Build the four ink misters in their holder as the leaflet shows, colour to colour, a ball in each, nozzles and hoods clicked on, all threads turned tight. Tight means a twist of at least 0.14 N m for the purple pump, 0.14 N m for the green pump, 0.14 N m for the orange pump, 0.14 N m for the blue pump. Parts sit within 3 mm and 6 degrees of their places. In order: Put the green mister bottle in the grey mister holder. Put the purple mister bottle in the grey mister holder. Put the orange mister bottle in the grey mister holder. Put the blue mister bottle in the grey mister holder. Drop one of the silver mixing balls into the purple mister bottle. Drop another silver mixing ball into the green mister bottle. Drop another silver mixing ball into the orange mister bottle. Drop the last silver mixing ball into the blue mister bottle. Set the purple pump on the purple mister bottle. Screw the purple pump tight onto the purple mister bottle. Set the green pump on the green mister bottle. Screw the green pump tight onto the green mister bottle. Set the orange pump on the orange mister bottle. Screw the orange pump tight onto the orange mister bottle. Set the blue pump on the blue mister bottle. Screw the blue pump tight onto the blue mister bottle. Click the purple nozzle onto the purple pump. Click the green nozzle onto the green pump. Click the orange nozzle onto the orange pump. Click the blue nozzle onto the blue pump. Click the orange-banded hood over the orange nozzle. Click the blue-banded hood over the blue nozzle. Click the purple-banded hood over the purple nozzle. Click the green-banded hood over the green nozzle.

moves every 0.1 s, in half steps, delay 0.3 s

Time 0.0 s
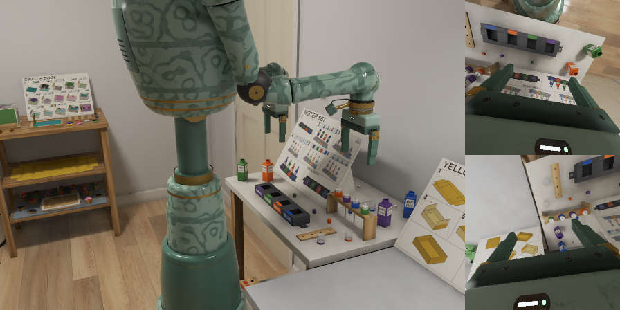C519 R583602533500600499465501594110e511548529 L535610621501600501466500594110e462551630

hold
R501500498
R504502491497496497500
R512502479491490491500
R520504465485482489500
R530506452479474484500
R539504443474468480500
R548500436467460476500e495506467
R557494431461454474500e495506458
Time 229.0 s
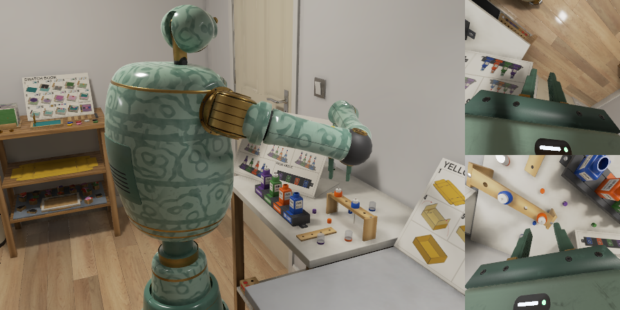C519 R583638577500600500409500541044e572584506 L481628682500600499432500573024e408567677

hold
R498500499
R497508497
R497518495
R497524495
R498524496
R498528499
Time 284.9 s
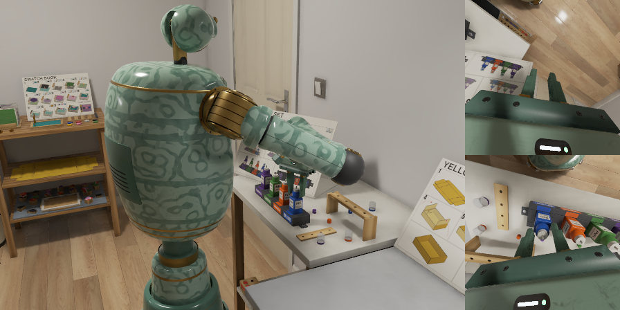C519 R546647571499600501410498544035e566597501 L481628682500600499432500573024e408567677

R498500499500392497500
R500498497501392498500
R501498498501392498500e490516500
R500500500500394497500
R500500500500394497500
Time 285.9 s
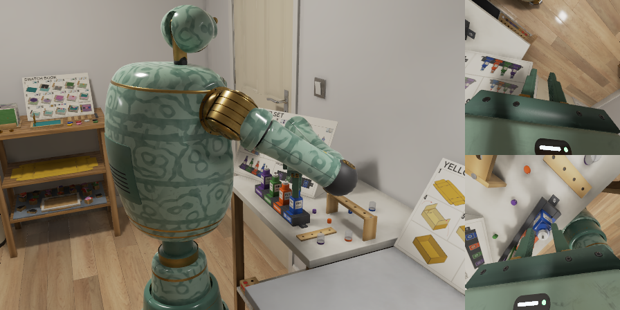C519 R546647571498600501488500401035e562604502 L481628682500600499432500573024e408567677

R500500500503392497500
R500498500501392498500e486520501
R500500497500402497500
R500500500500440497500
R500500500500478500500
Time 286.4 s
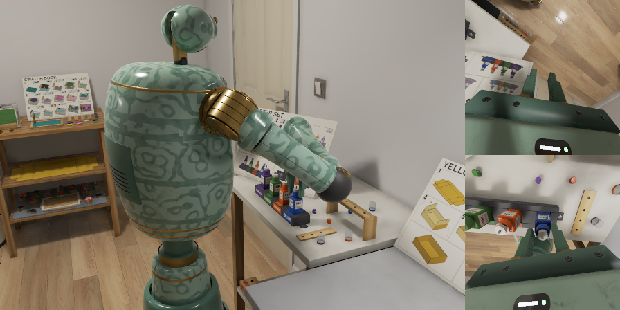C519 R546647571499600501577502436035e559609502 L481628682500600499432500573024e409567677

hold
hold
R498498499500502500465
hold
hold
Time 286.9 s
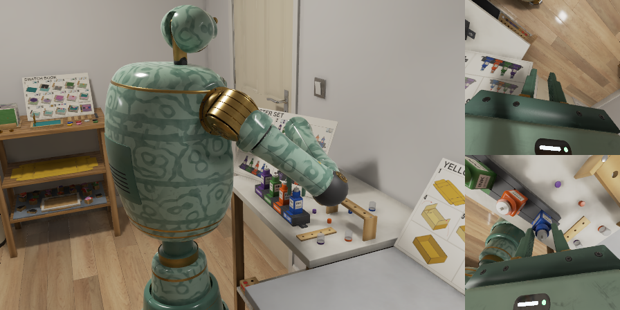C519 R547647571499600500595501469035e558610502 L481628682500600500432500573024e408568677

hold
R500500500500510500500
R500500500500548500500
R500500500500588500500e508488499
R500500500500606503500
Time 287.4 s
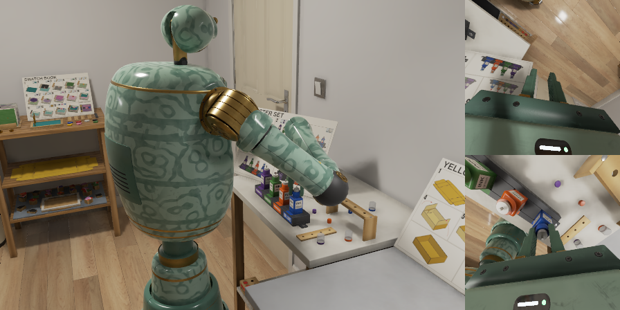C519 R546647571499600500595501468024e558610502 L481628682500600499432500573024e408568677

R500500500500608503500
R497500500500608503500e510486498
R497500500500608503500
R497500500500606503500
R499500502500610503500e508488499
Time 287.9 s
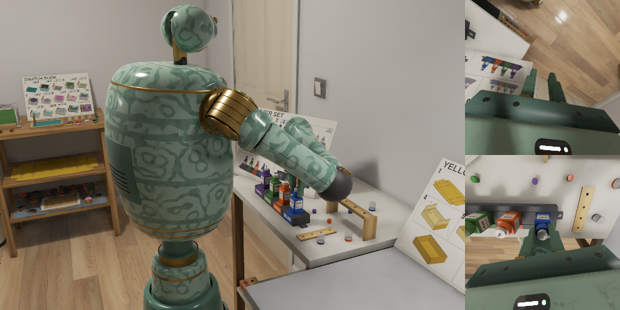C519 R547647571499600500539501408024e561605502 L481628682500600500432500573024e408567677

R499500502500608503500
R499500502500610503500
R500500500500608503500e507490498
R500500500500610503500
R497500500502610501500
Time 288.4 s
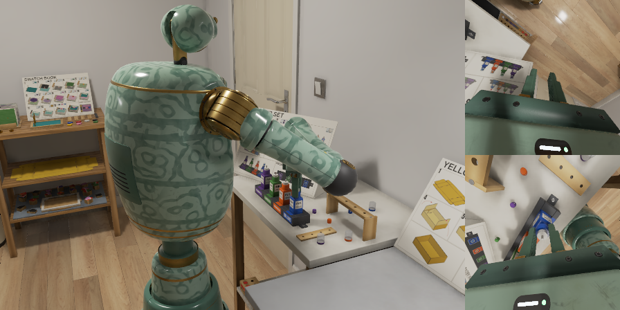C519 R546647571499600500444500417024e564601502 L481628682500600499432500573024e409567677

R497500500502608501500e504490498
R499500502500606503500
R499500502502608504500
R497500500502610504500
R497500500502610504500e505494497
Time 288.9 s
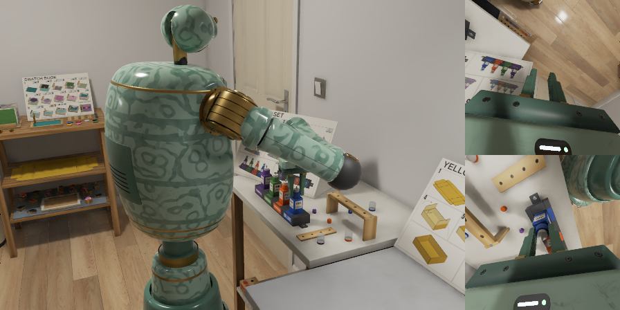C519 R547648571500600500400500503024e566598502 L481628682500600500432500573024e408567677

R497500500502608504500
R497500500502608504500
R497500500502608504500e503492497
R499500502500598503500
R499500502502558501500
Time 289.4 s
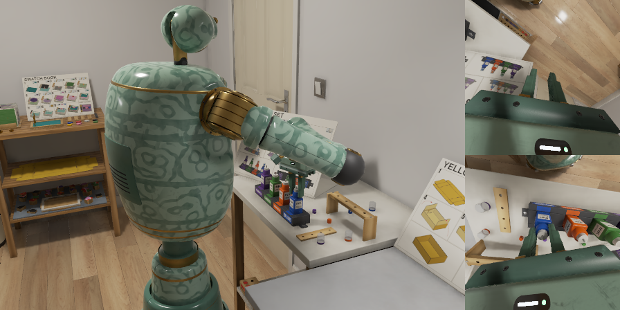C519 R547648571500600500449500586024e568594502 L481628682500600500432500573024e408568677

R499500502502520501500
hold
hold
R499498502502500501510
hold
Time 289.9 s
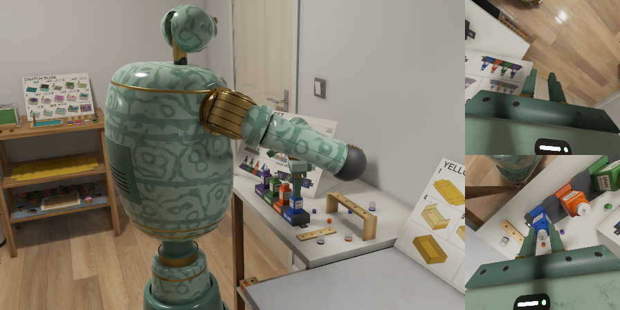C519 R547648571499600500503500600024e568593503 L481628682500600500432500573024e408567677

hold
R498500499
R498500499503490500500
R500500500501452498500
R500500500501412498500
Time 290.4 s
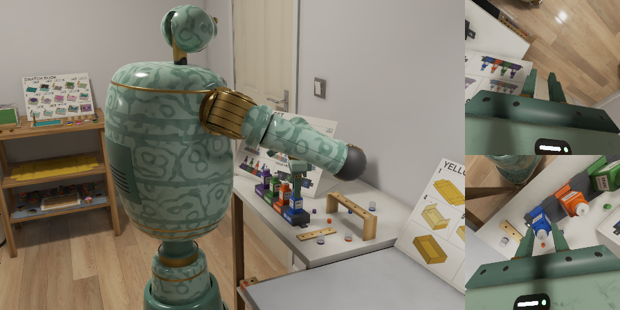C519 R546648571499600500503500600034e568593502 L481628682500600499432500573024e408567677

R500500500501394498500e493516499
R500500497500390497500
R498498499500392497500
R500498500500392497500e492514501
R500500500501394498500
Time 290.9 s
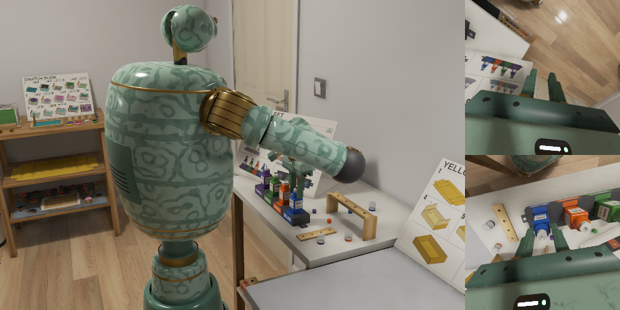C519 R546648571499600501435499576034e567596502 L481628682500600499432500573024e408568677

R498500499501392498500
R500500497500392497500
R500500500500392497500e492514501
R500500500500392497500
R498500499501392498500
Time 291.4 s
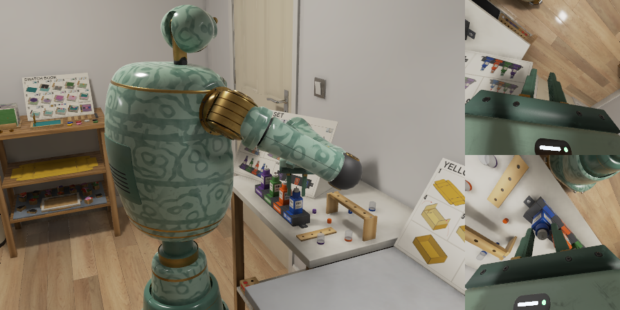C519 R546648571499600501401499486034e565599501 L481628682500600499432500573024e408567677

R500500500501392498500e490516500
R500500500500390497500
R500498500500392497500
R500500497501392498500e488518498
R500500497501392498500
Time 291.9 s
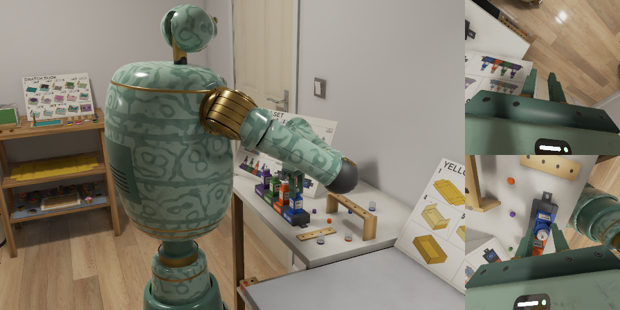C519 R546648571499600500459500409034e563602502 L481628682500600499432500573024e408567677

R498500499501390498500
R500498500501392498500e487518503
R500500500501392498500
R500500500503392497500
R500500500503402497500e486516501
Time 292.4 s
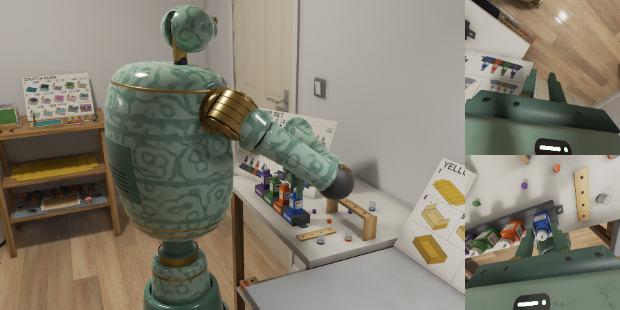C519 R546648571498600500555501417034e560607502 L481628682500600500432500573024e409567677

R500500500501442498500
R498500499500480500500
hold
hold
R500498500498500499465
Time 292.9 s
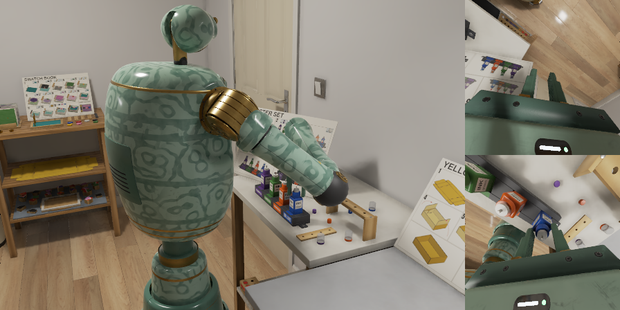C519 R546648571498600501595502468034e557610502 L481628682500600500432500573024e408567677

hold
R500500500500500500500
R498500499
R498500499500510500500
R498500499500550500500
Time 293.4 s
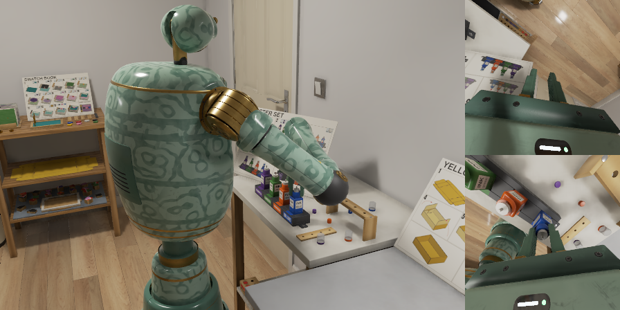C519 R547648571499600500595501469024e558610502 L481628682500600499432500573024e408567677

R500500500500588503500e508490496
R500500500500606503500
R498500499500608503500
R497500500500608503500e510488498
R497500500500608503500
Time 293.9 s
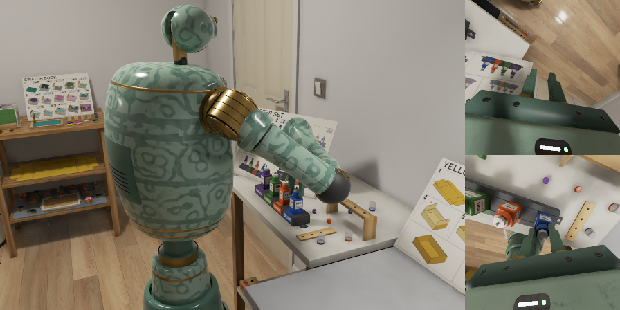C519 R547648571499600500557501418024e560607502 L481628682500600500432500573024e409567677

R497500500500608503500
R499500502500608503500e507488498
R499500502500608503500
R499500502500610503500
R500500500500608503500e505490497
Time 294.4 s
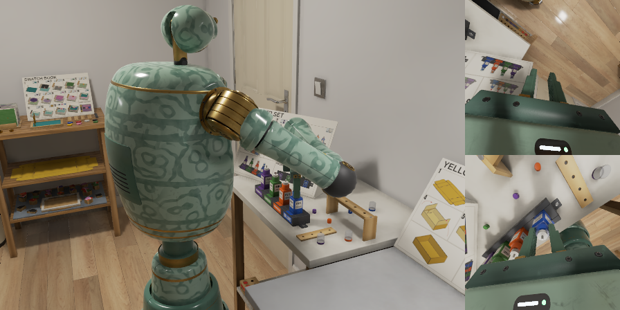C519 R546648571499600500462500408025e563603502 L481628682500600500432500573024e408567677

R500500500500608503500
R499500502502608501500
R499500502502608501500
R500500500500608503500e504494498
R500500500500608503500
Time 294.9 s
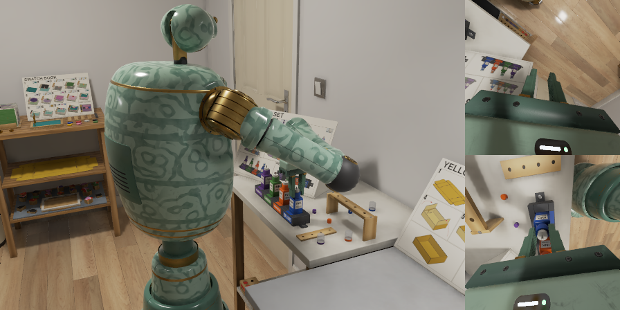C519 R546648571499600500404499474024e565599502 L481628682500600499432500573024e408567677

R497500500500608503500
R497500500500608503500
R497500500500610503500e504492498
R497500500502610504500
R497500500503608503500
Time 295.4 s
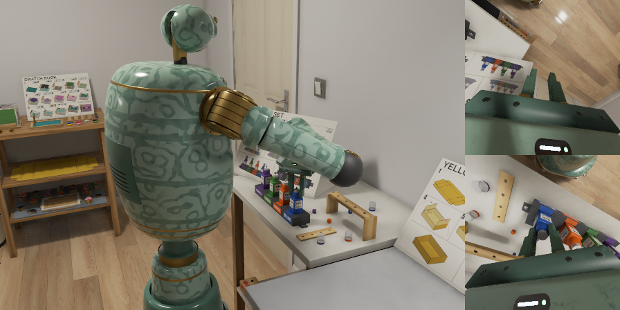C519 R547648571500600500425500567024e567596502 L481628682500600500432500573024e409567677

R499500502502596501500
R499500502500558503500
R499500502502520501500
hold
hold
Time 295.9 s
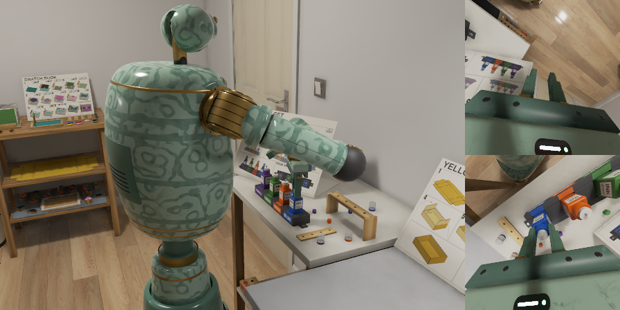C519 R546648571499600499503501600024e568593503 L481628682500600499432500573024e408567677

R499500502502500501510
hold
hold
hold
R501498498502490501500
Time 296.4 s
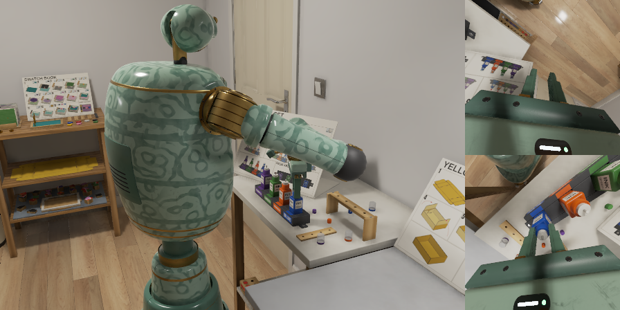C519 R546648571499600500503500600034e568593503 L481628682500600499432500573024e408567677

R501500498501452498500e495512496
R500500500501412498500
R497500500501396498500
R500498500501394498500e493512499
R498500499500390497500
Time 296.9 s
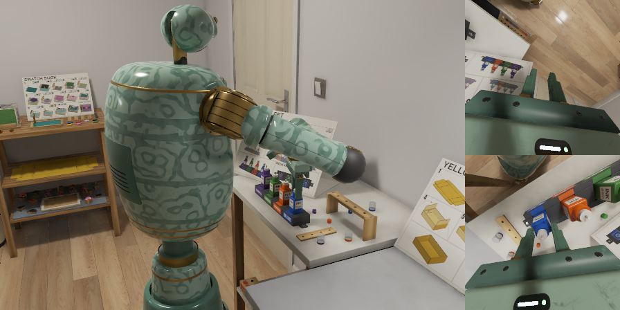C519 R546648571499600501469499595034e567595502 L481628682500600499432500573024e408567677

R498500499500392497500
R500500500500392497500e493514499
R501500498501392498500
R500500497501392498500
R498500499500394497500e493514499
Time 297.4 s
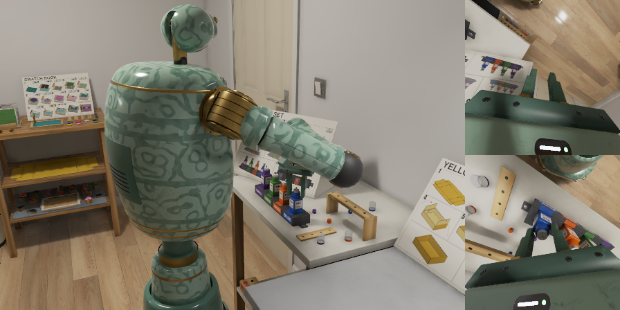C519 R546648571499600501403499525034e566598502 L481628682500600499432500573024e408567677

R500498500500392497500
R500498500501392498500
R498500499501392498500e490516500
R498500499500392497500
R500500500500392497500
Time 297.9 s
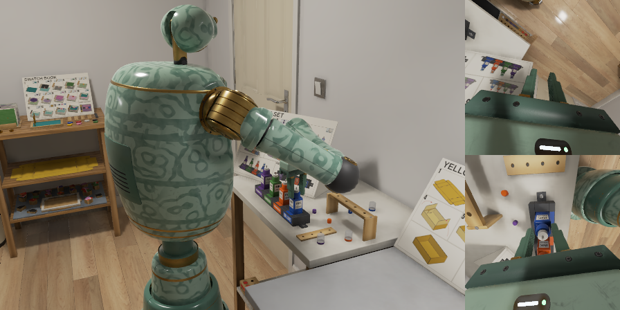C519 R546648571498600501434500425034e564601501 L481628682500600499432500573024e409567677

R500500500501392498500e490516500
R500500500501392498500
R500500497501392498500
R500498500501392498500e487516500
R500500500501390498500
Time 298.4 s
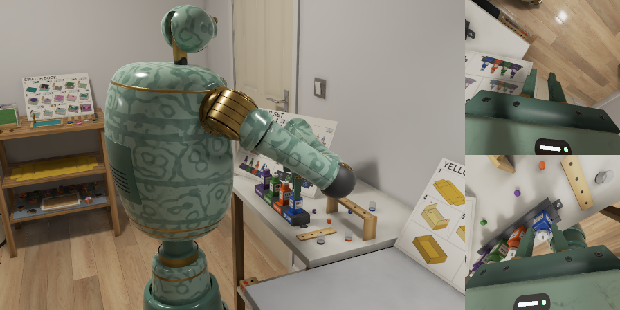C519 R546648571498600500527501404034e561605502 L481628682500600500432500573024e408568677

R498500499503392497500
R498500499501402498500e487516500
R500500500500440497500
R500500500
R498498499500498500500
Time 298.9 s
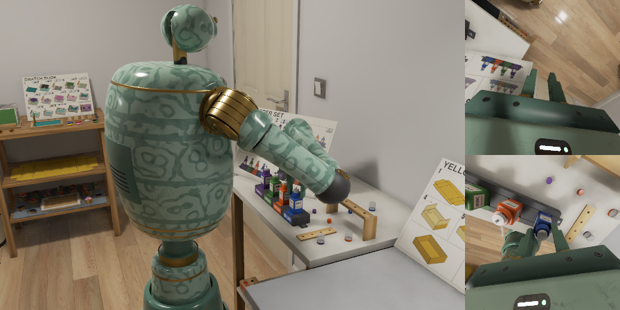C519 R546648571498600501592502461034e558609502 L481628682500600499432500573024e408567677

hold
hold
R500500500500500500485
hold
hold
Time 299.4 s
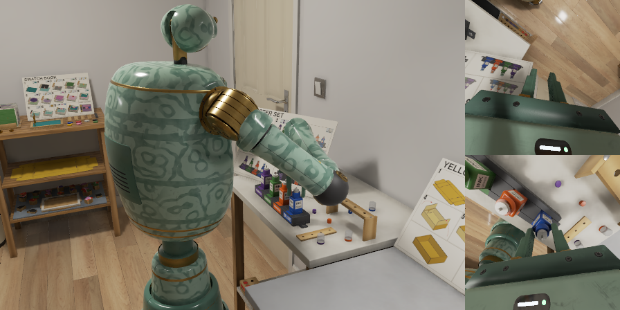C519 R546648571499600500595501469034e558609502 L481628682500600499432500573024e409567677

hold
R500500500500510500500
R500500500500548500500
R500500500502584501500e508490496
R500500500502598501500
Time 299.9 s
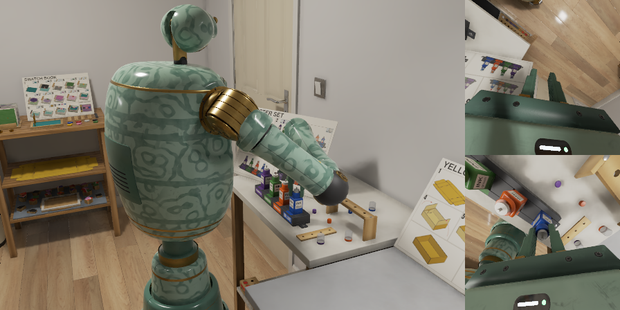C519 R546648571499600500592501462025e558609502 L481628682500600499432500573024e409567677

R498500499500602503500
R498500499500604503500e508490499
R499500502500604503500
R499500502500602503500
R500500500500604503500e507488501
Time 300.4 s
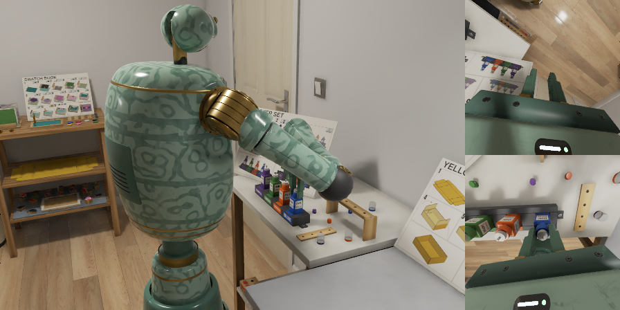C519 R546648571499600501526501403025e561606501 L481628682500600500432500573024e409567677

R500500500500602503500
R500500500500604503500
R500500500499604502500e506490499
R497500500499604502500
R497500500500602503500
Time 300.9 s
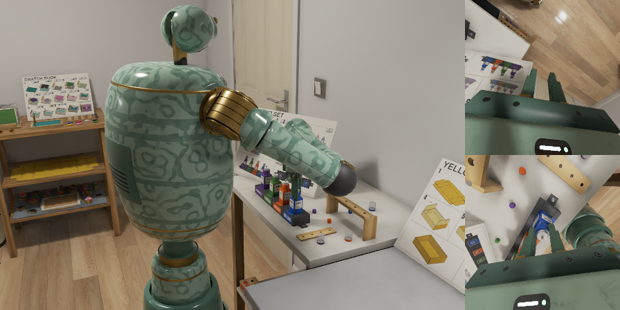C519 R547649571499600501435500424025e563602501 L481628682500600500432500573024e408568677

R498500499500604503500
R498500499500604503500e506492499
R498500499500598503500
R497500500500586503500
R497500500500572503500
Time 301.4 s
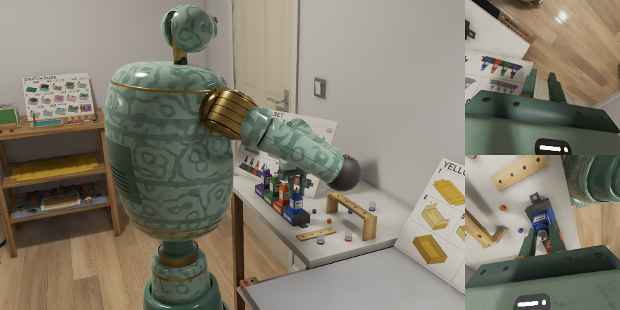C519 R547649571499600501400499508025e565599501 L481628682500600499432500573024e409567677

R499500502500554503500
R498500499500540503500
R498500499499522502500
hold
R497500500500502500500
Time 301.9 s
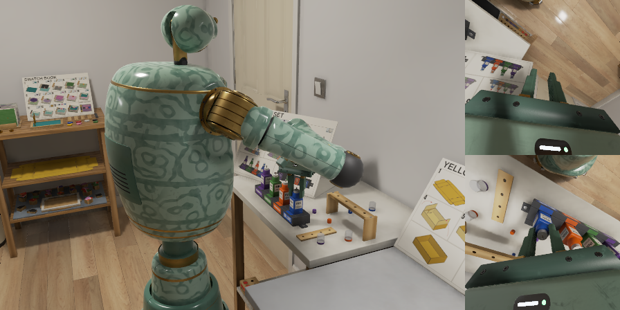C519 R547649571499600501417499556025e566597502 L481628682500600500432500573024e408568677

hold
hold
R500500500502514501490e497506497
R500500500502528501500
R499500502500530503500
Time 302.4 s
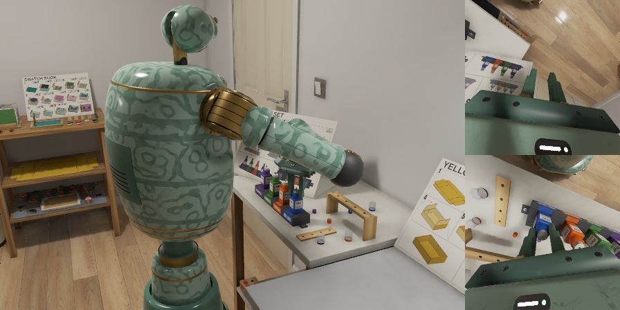C519 R546649571499600500419499558025e567596502 L481628682500600500432500573024e408568677

R497500500499524502500
hold
R497500500502506501500
hold
hold
